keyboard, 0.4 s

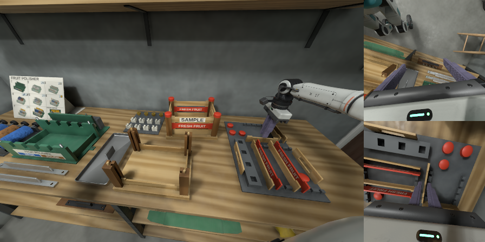R 440 444 479, -1 100 -1, 11 1 99, 19. L -464 228 77, 0 100 0, -94 0 -34, 128. Base. Camera 526, 0 60 80, 100 0 0

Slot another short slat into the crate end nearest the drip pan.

R> d4 f1 w2 e1
